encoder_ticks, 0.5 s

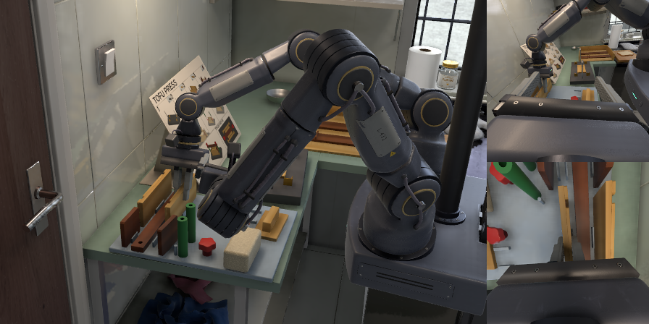R joints -25 72 -8 53 9 57 102, 593 96 866, -3 33 -94, 99 10 0, 14. L joints 39 23 -3 112 57 87 23, 395 239 1053, 29 -95 -11, -94 -27 -19, 110. Torso joints 525. Base. Camera 2 1231 1598, 32 -84 -45, -93 -37 3
1765,2872,1956,2647,2149,2702,3205,14,2489,2315,2018,3320,2701,3037,2305,110,525,0,0,2048

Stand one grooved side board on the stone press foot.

1763,2851,1968,2618,2137,2771,3159,10,2489,2315,2018,3320,2701,3037,2305,110,525,0,0,2048
